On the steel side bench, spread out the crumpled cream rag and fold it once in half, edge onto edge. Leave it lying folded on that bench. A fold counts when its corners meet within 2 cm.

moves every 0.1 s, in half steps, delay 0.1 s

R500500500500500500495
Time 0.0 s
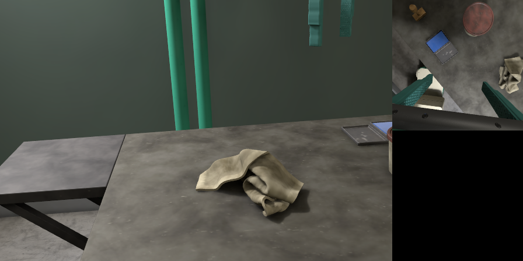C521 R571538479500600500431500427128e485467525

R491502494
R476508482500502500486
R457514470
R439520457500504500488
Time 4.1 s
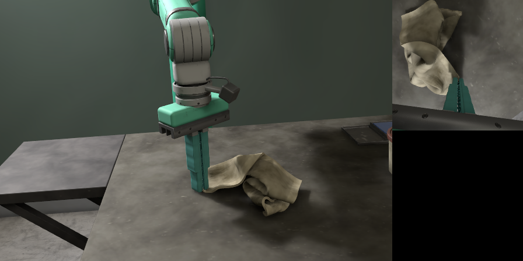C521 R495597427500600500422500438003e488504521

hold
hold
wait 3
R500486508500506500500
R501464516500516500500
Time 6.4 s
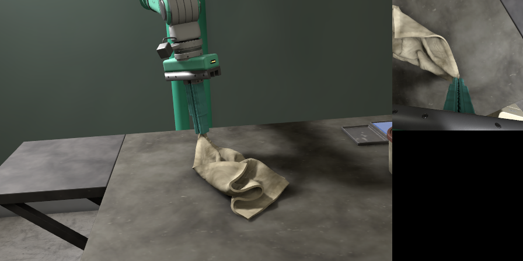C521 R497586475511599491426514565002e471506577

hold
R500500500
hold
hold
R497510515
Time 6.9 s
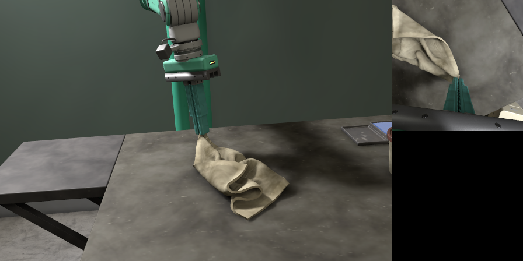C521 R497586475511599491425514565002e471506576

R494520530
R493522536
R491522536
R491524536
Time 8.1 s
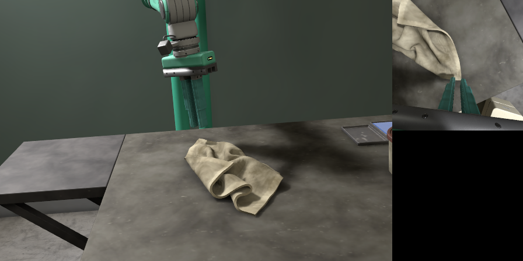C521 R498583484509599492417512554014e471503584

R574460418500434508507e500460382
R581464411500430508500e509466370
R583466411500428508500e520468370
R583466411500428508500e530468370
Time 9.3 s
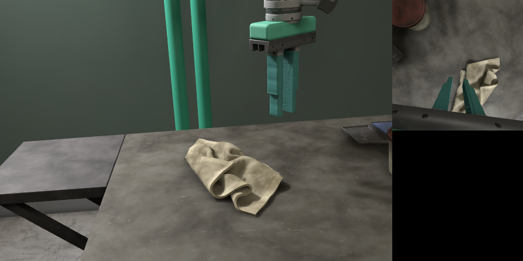C521 R537565440500600500421500439026e486486522

hold
hold
R498522502496498503500
R497546505492498510500
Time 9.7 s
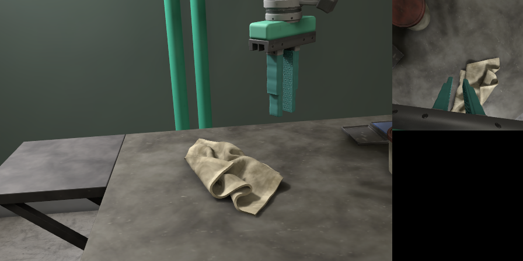C521 R537567440499600499421499438026e486487522

R495568505487498517500
R495582505483496520500e499528504
R494580503487496515500e500528502
R494570499492498510500
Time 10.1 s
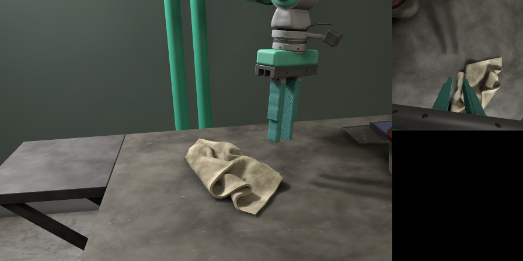C521 R536582441487599490424484438026e485492523

R491564496495498505500
R493554493
R493542495
R495528497
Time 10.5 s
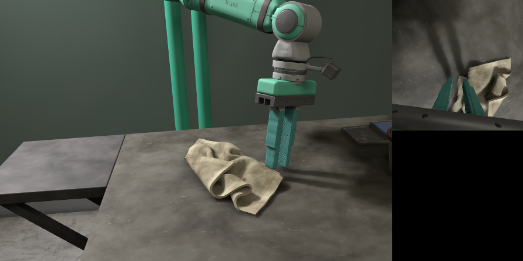C521 R534596440484598487425480437026e487501523

R498514500
R498512500500500502474
hold
hold
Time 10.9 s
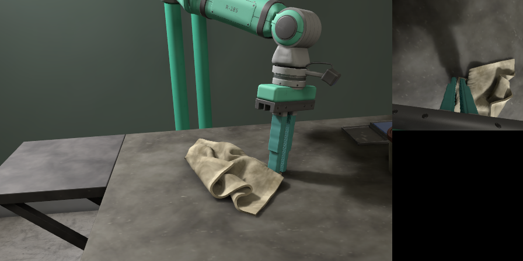C521 R534597440484598488425480437003e487501523

hold
R498508498
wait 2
R502484502500498500500e498484500
R510460508500496500500e494470501
R522438518502492500500e493460503
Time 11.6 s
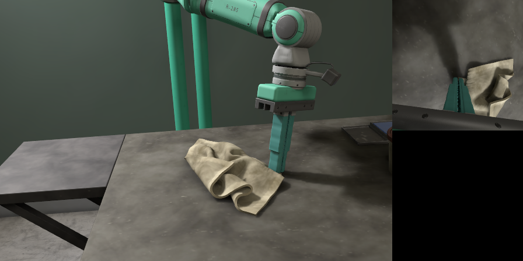C521 R534594441484598487426479436002e486498523

R534426526506488497500e491454504
R548434540509482492500e491464508
R560454549510478488500e492480510
R566486555506476491500e497496505
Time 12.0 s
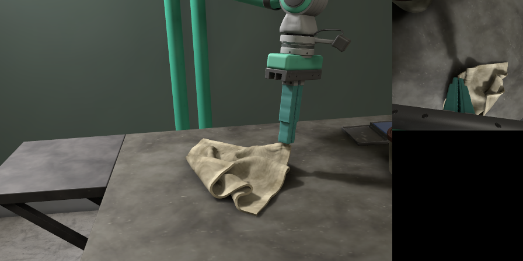C521 R543580448489599489432485428002e484491524

R568512556501476496500
R563530553498480500500
R553538545497484505500
R543538534497486505500
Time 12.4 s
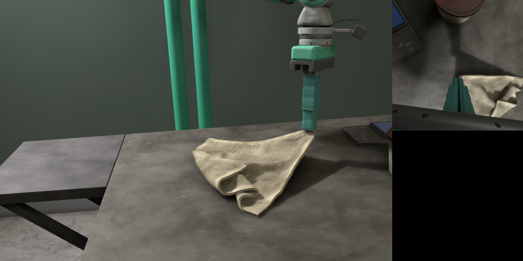C521 R556582458493599488443486419002e485493524

R534532526496490503500
R517518515498494502500
hold
R500500500500500500500
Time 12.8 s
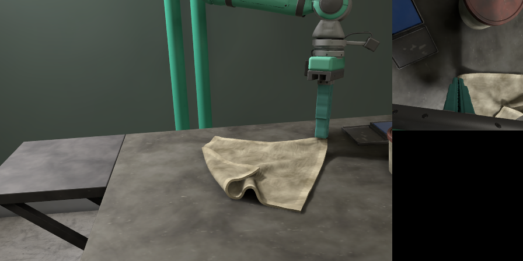C521 R563589464491598485451483415002e487498521

hold
hold
R502518502
R505534503500500500512e506516497
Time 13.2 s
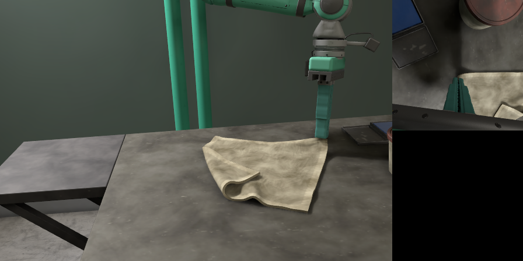C521 R563591464491599485450483415002e488499521

R505528503
R504512501
R505484503
R501458504500502500500
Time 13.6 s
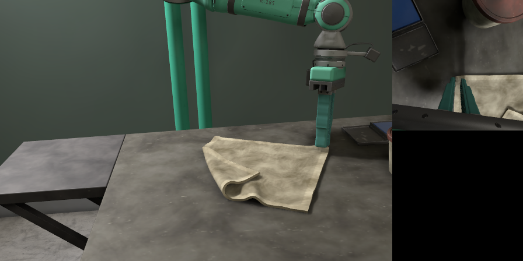C521 R564593464491598485450483415014e488500520

R480442490501518496500
R455440470502536491507
R429450451504554489500e477480531
R413460437506568489505e483488526
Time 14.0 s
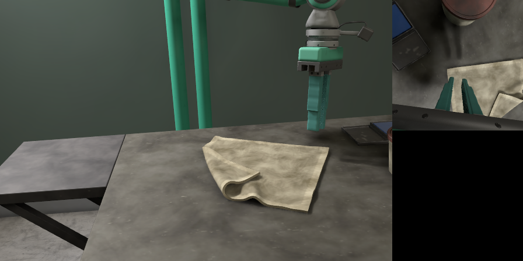C521 R558582460493599488434486426021e485496524

R405464431506572489500e489494518
R407466430506572489504e495496507
R409468432506570491500e502494498
R417470439507566495500e506490489
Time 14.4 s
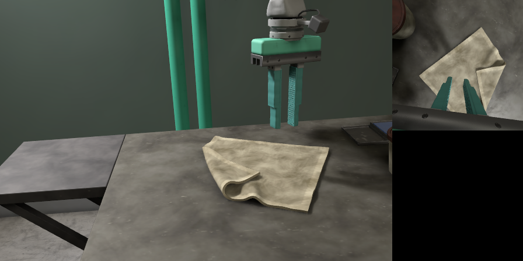C521 R534573444498600497402498478030e483494527

R434476452506552497500e508490486
R453482466504536499500
R476492482502518500500
R495498495498504500503
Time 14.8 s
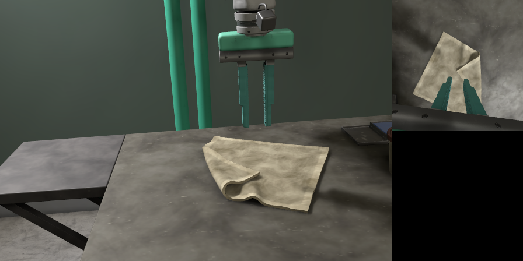C521 R523569436501600501400501508030e484492524

R500500500
hold
hold
hold
R500522500
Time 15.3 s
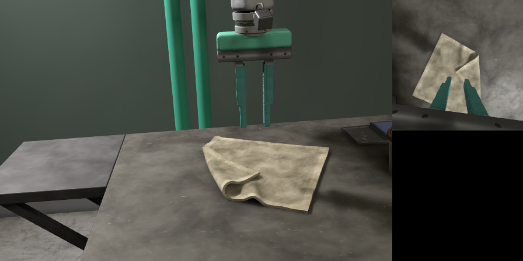C521 R523569436500600500400500508033e484492525

R500550498500498500500
R502572498e507536495
R502582500500498500500e509540496
R500578500e510540498
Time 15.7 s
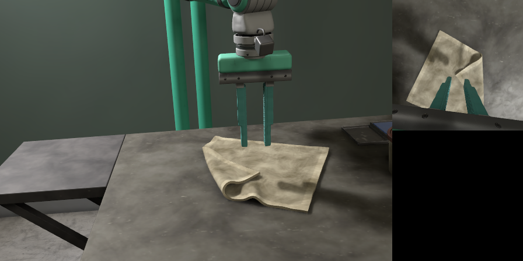C521 R523584436500600500400500506033e486500524

R500566500
R500548500
R500532500
R500516500
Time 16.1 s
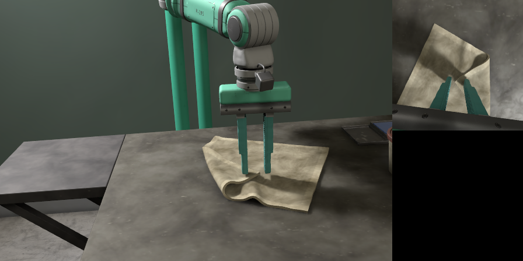C521 R523595436500600500400500506033e487507524

hold
R500500500500500502497
R500502500500500500467
hold
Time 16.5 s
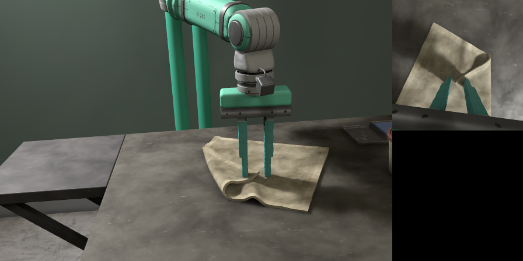C521 R523596436500600500400500506003e487507524

hold
hold
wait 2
R494482499500496500500
R483460497500494500500
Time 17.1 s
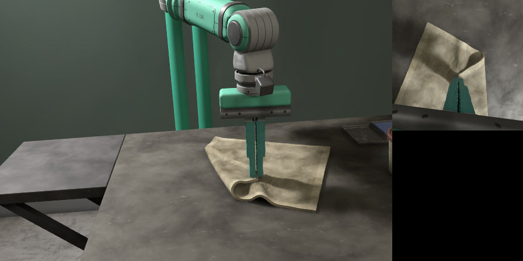C521 R523595436500600500400500506003e487507524

R469442496502492500500e489462504
R456434492502488498500e487456507
R439440491501482496500
R429454489503478493500
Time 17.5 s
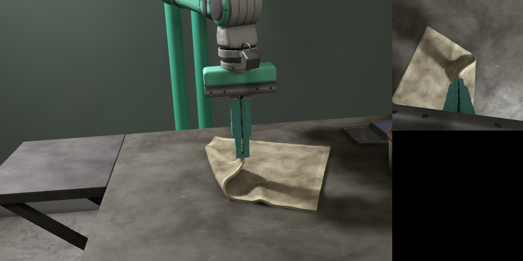C521 R512581434502600500400502495003e484498526

R420476487503478493500
R416496486502478491500
R418518487502478491500e506508491
R422534489501478494500e511514484
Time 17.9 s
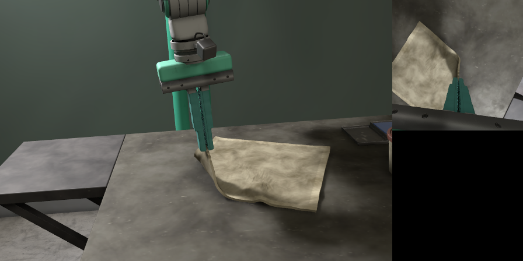C521 R496579432509600503402509481002e484498526

R433540489499480496500e515520481
R443538491499484496500e517520480
R454534493500488498500e517516480
R466530494500492498500
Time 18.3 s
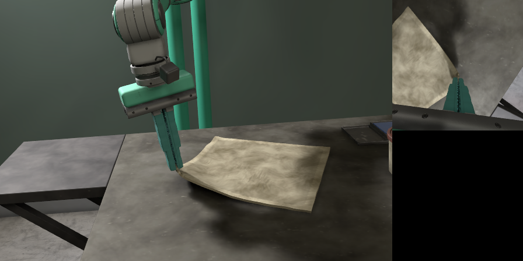C521 R481588430513599505407514467002e488502521

R481518498
hold
hold
hold
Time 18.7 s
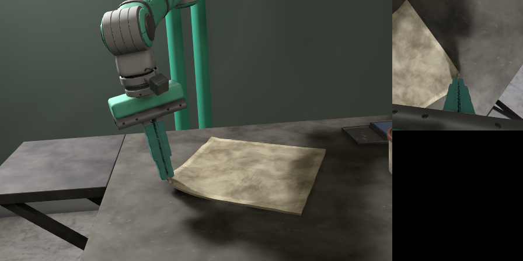C521 R479590430513599505407514466002e489504519

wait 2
R495516497
R491530496500498500511
R493524497
R495504497
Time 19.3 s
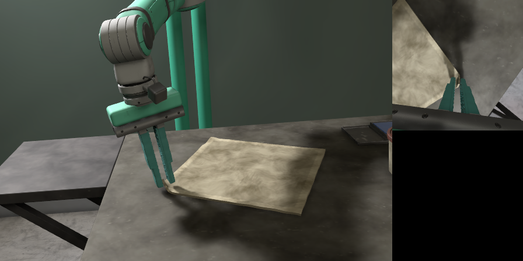C521 R477594429513599505407514465013e491506518

R495476497
R494452499500506502504
R495442505501528506500e476464523
R498444511502552510505e470462532
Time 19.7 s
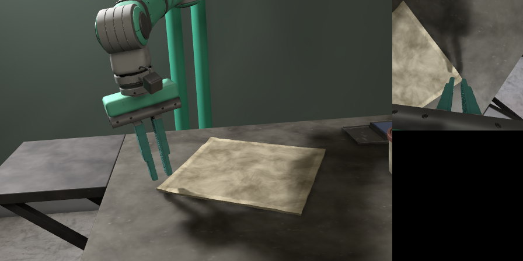C521 R476586429511599504404512474017e489501520

R497452515500564512500e469468539
R499464516501568514505e472476536
R499470518500570512500e478480533
R501474516498566511500e481480528
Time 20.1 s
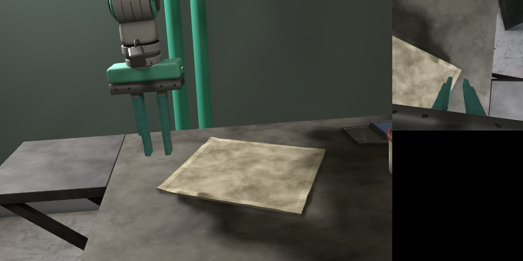C521 R476578432503600501402503518027e484496526

R500484510499542504500
R501494504500514500500
hold
hold
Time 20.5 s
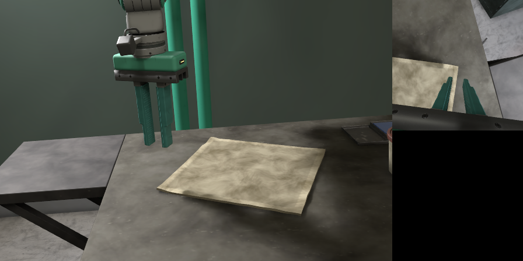C521 R476575434500600500409500542027e481494530

R502520498
R501544496
R504560497
R502566498
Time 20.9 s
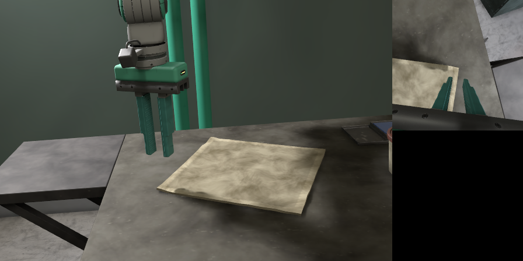C521 R476583434500600500409500542027e483499529

R502566498e511530492
R502556498
R502542500
R500528500
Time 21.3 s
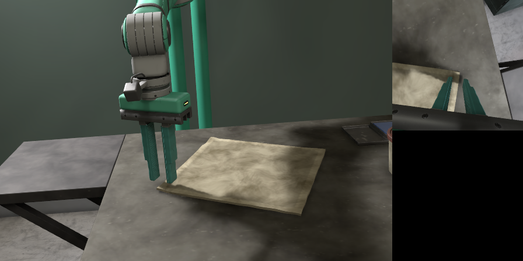C521 R477596433501600500409500542027e485505528

R498514500
hold
R500508502500500502472
hold
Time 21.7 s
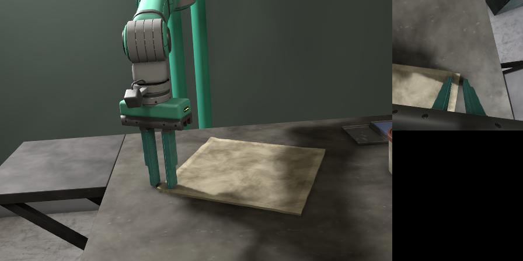C521 R477597433501600500409501542010e485506528

R498508502
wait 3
R508486498
R517464495500498500500
R528438488e497464493
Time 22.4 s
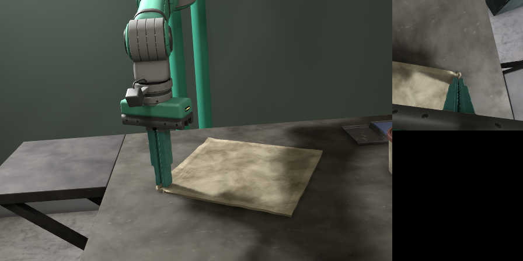C521 R478594433500600500409500542002e484504528

R537420483502498500500e499452486
R549416478503496504500e507452474
R556424473503494506500e514454467
R567436469506494509500e526458454
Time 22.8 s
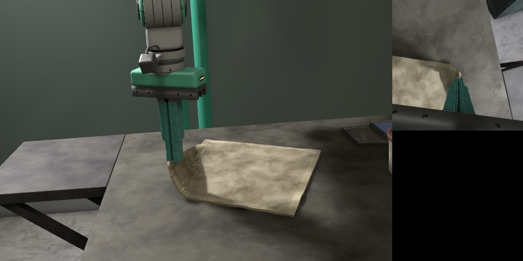C521 R485580429499600500408499540002e485496525

R575448467506494511500e536462444
R583464464507494513500e545470438
R584476461507494513500e554478432
R588494459507494513500e562490429
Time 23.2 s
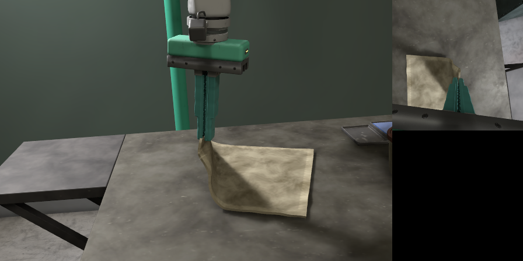C521 R501568422491599504407490535002e492488513

R586508461507494513500e568498430
R584522461506494511500e571508435
R581530464504494511500e572514441
R566528471504496509500e562516453
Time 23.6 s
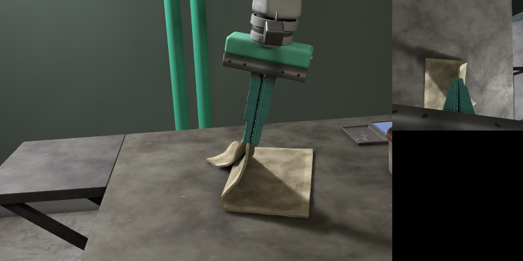C521 R523570411480598510407478530002e510488495

R549520478503496506500e548512466
R524512489
R507504497
hold
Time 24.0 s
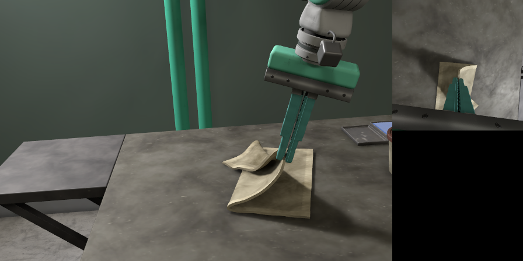C521 R531574407476597511407474527002e517490490

hold
R500500500
hold
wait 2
R511516492499498506500
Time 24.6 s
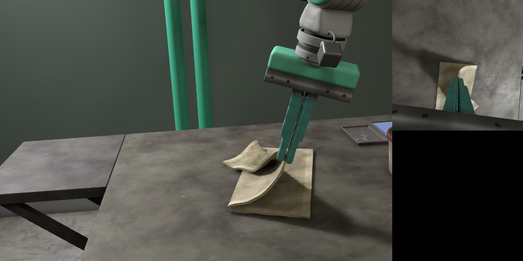C521 R531574407477597511407475527002e517490490

R522534486500498512500
R531548482499498518500
R531554482499496518500
R528554486
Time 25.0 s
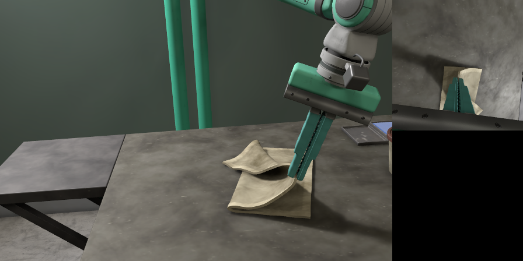C521 R536583404468594511410466526002e524494486

R521548492499500504500e534524487
R513542495e523518493
R509532496498500500512
R506512499
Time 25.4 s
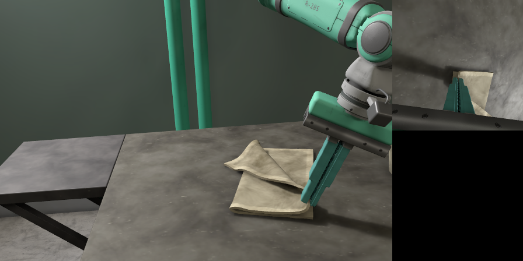C521 R540593402464593511411463526002e533500482

R508486498
R511458502
R511442512500498498503
R491444538498498490500e428460530
